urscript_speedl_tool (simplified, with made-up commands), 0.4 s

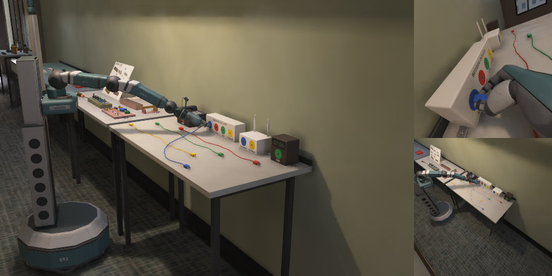R -1 632 2373, 73 48 49, 48 16 -86, 3, tips 13 34 124, 16 60 125, 6 45 62. Base. Camera 683, 0 29 96, 100 0 0

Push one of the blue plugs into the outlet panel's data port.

speedl(in_tool([-0.006, 0.018, -0.013, -0.02, 0.00, 0.01]), a=5)
rq_move(237)
set_thumb([-0.014, -0.091, 0.038])
set_index([-0.017, 0.090, 0.043])
set_middle([0.000, 0.000, 0.000])
set_base([0.000, 0.000, 0.005])
